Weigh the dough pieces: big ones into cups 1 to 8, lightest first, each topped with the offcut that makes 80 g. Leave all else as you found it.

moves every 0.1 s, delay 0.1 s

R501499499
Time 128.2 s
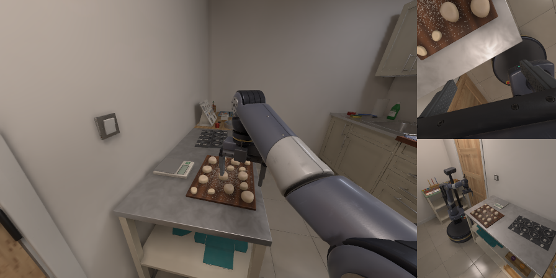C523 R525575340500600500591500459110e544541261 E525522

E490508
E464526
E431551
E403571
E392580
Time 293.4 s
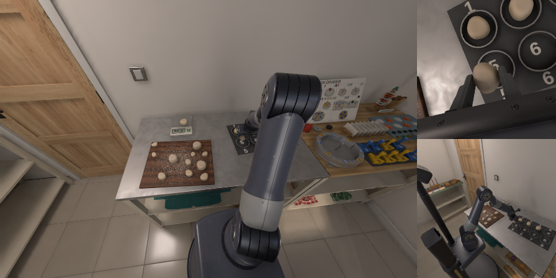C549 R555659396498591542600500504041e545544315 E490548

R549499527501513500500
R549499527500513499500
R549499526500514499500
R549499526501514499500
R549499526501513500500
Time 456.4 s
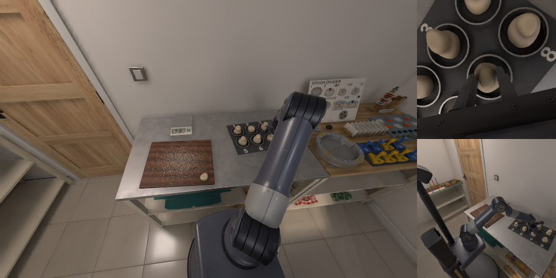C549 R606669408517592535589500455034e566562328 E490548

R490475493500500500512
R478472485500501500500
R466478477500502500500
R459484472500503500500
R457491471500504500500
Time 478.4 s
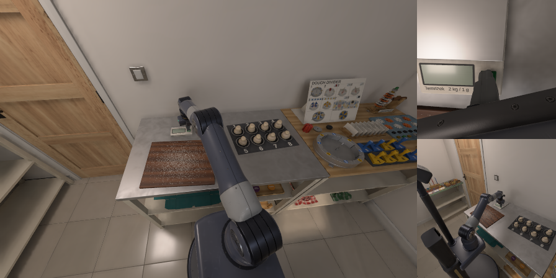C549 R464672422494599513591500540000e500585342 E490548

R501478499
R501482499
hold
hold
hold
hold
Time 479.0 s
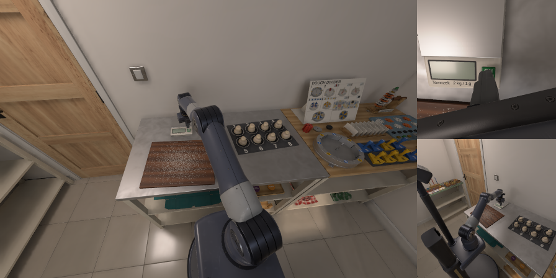C549 R464666422494599513591500540000e501582341 E490548

hold
R502499499
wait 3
R501486498500500500540
R501471494500500500540
R502460483500500500540
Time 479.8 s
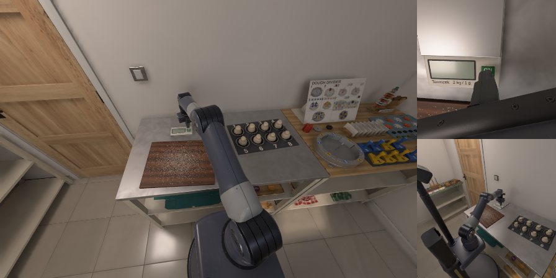C549 R465665421494599512591500540001e501581340 E490548

R503459472500500500540
R503461463500500500540
R503468458500500500540
R503475458500500500540
R503482462500500500540
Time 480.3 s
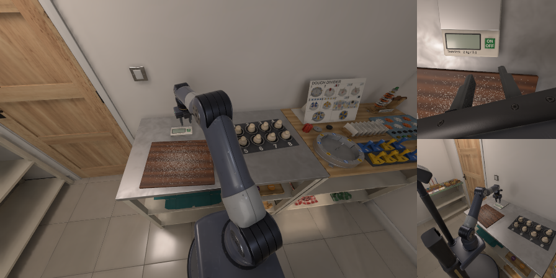C549 R466645406494599513592500540046e504559326 E490548

R503489471499500500540
R502493480499500500540
R502496490500500500537
hold
hold
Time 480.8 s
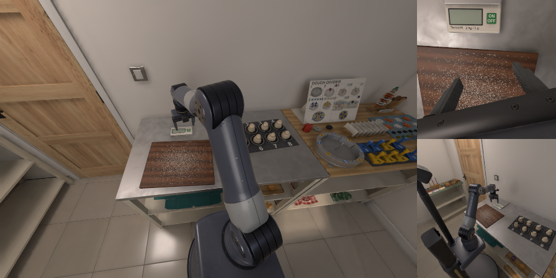C549 R467639393494599513592500540091e507549316 E490548

hold
hold
hold
hold
hold
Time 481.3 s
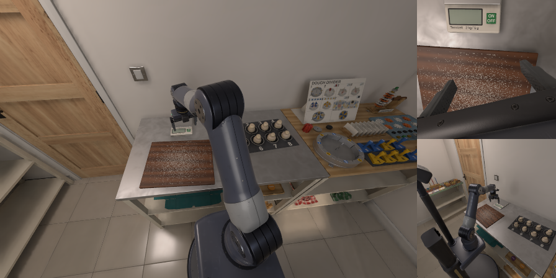C549 R467639393494599513592500540110e507549316 E490548

hold
hold
hold
hold
hold
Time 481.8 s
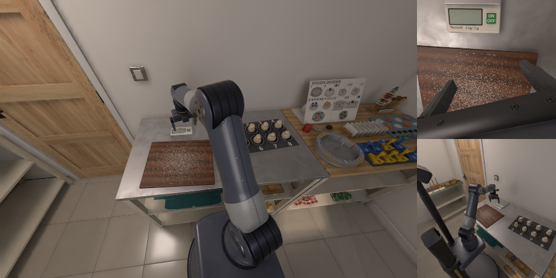C549 R467639393494599513592500540110e507549316 E490548

done
